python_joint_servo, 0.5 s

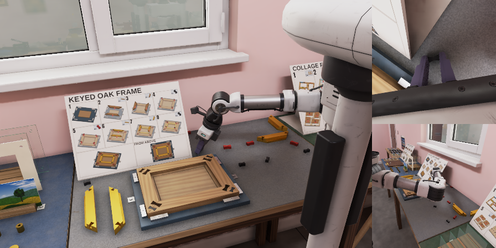R joints 42 82 -95 107 -107 65 19, 768 164 20, 27 29 -92, 75 -67 1, 21. Torso joints 623. Base. Camera -177 466 613, 87 -23 -44, -28 -96 -5
arm.servo_j([0.734, 1.428, -1.666, 1.864, -1.870, 1.139, 0.329])
arm.gripper.move(0.021)
torso.move(0.623)
base.move(0.000, 0.000, 0.000)

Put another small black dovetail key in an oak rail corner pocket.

arm.servo_j([0.729, 1.475, -1.611, 1.891, -1.816, 1.183, 0.349])
arm.gripper.move(0.000)
